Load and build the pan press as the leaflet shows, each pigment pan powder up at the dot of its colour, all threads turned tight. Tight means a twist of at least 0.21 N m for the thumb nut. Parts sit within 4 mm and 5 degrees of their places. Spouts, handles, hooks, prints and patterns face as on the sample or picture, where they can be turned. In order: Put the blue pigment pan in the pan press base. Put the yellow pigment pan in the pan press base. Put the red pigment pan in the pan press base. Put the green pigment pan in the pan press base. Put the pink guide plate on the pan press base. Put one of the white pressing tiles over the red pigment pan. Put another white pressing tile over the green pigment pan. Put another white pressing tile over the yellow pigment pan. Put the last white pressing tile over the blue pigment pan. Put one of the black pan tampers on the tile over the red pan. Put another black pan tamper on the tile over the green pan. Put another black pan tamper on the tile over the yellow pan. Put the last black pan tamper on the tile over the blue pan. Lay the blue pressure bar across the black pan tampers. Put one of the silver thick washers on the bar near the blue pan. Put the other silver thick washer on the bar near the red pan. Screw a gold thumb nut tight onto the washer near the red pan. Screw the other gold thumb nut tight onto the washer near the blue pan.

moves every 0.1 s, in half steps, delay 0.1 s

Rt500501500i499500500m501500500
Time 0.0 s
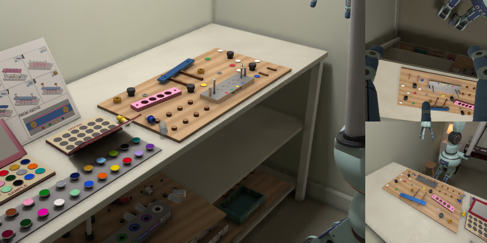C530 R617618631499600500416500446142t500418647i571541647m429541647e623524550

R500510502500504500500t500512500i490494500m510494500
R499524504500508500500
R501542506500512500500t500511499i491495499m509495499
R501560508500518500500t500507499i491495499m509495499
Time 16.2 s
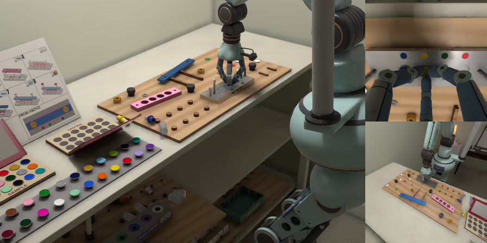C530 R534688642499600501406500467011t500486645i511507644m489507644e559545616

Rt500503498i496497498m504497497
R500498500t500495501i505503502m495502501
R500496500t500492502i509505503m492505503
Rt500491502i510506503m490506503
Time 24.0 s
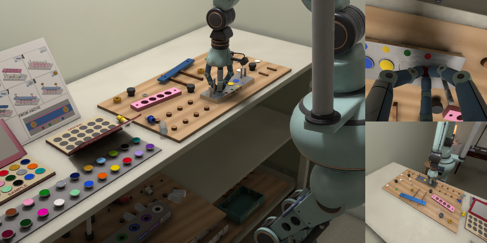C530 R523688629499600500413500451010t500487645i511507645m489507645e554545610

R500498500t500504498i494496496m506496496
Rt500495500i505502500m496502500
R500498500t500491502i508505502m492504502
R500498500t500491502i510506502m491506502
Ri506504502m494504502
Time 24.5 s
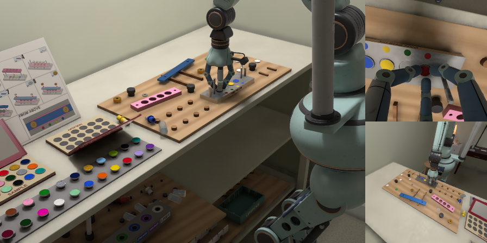C530 R523687629499600500413500451024t500479646i517510646m483510646e554545609

Rt500498500
hold
Rt500501500
hold
R500496500
R500480500
R500460500
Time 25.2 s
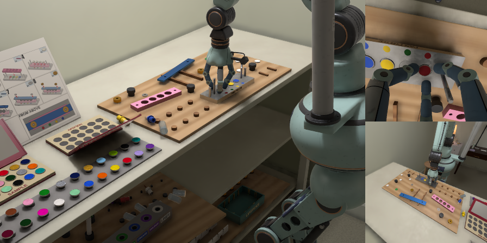C530 R523686629499600500413500451029t500478647i519512647m481511647e555544609

R502436500
R501422506
R500436538500502500500
R496464576500504500500
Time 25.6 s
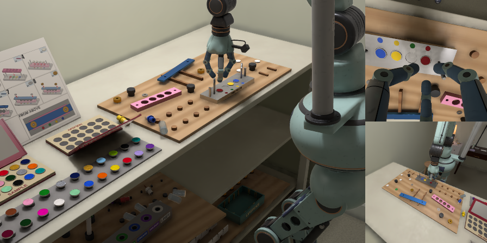C530 R523672631499600501413499451029t500478647i519512647m481511647e564537604

R494488604500504500500
R492502612500504500500
R492508612500506500500
R495512611
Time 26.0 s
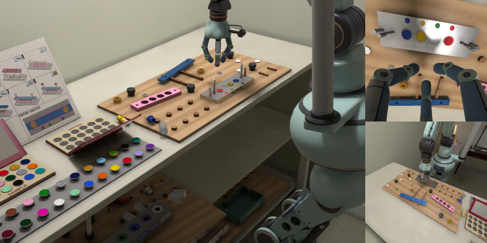C530 R522670653499600500412499453029t500478647i519512647m481511647e562542614

R494514612502504500500
R494514614502506500500
R492516612502506500500
R494518612502504500500
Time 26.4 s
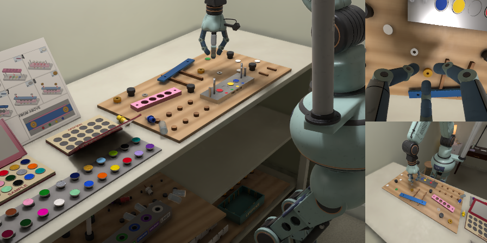C530 R520673677499600500410499457029t500478647i519512647m481511647e559553628

R495520611502504500500
R493522608502506500500
R493522596
R495522580502504500500
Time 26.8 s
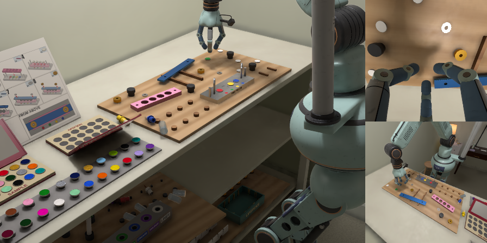C530 R519677701499600500408499460029t500478647i519512647m481511647e558568641

R497520554
R497518530
R498510512
hold
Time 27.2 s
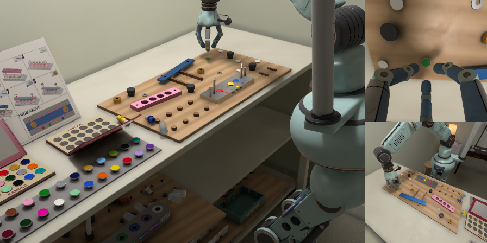C530 R518682711499600500408499461029t500478647i519512647m481511647e557576645

hold
R498518500
R496536499
R496544499
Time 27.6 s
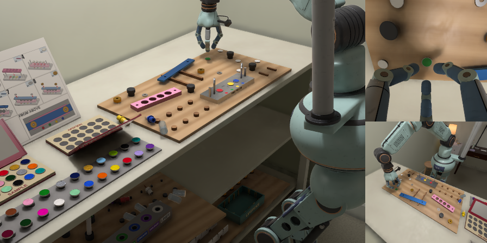C530 R518683711499600500408499461029t500478647i519512647m481511647e557577646

R498540500
R500530500
R500518500
hold
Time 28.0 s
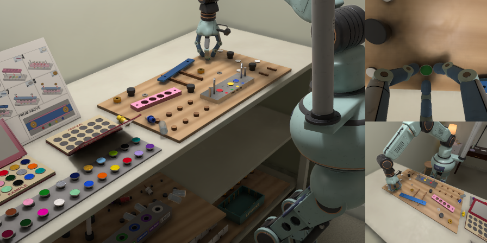C530 R517692711499600500408499461029t500478647i519512647m481511647e555582648

hold
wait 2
Rt500506500i491494500m509494500
hold
Rt500506500i495497500m505497500
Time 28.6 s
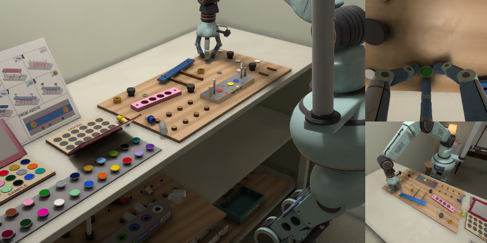C530 R517692711499600500408499461019t500482647i516509648m486508647e555582648

Rt500506500i494497499m504498500
Rt500504498i494497497m505497497
Rt500505497i491495495m508496496
Rt500506497i491494495m509495495
